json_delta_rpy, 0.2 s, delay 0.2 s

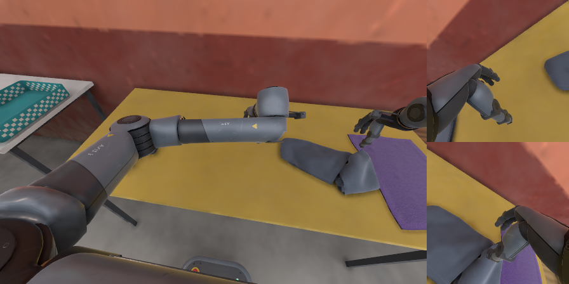R 599 -463 372, 0 -2 -100, 96 -27 0, 60, tips 17 9 124, 27 85 125, 6 85 125, -16 85 121. L 584 -86 364, 0 0 -100, -99 -15 0, 83, tips 17 3 124, 28 -96 125, 6 -97 125, -17 -97 121. Base. Head 9 49. Camera 128 11 790, 65 10 -75, 15 -99 0

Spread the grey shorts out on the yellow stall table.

{"right": {"position": {"x": -6.3, "y": -5.1, "z": 22.0}, "rotation": {"roll": 0.4, "pitch": 0.0, "yaw": -0.5}, "grip": 0.79, "thumb": {"thumb_x": 0.0, "thumb_y": -4.2, "thumb_z": 0.0}, "index": {"index_x": 0.2, "index_y": 4.2, "index_z": 0.0}, "middle": {"middle_x": 0.0, "middle_y": 4.2, "middle_z": 0.0}, "ring": {"ring_x": -0.2, "ring_y": 4.2, "ring_z": 0.0}}}
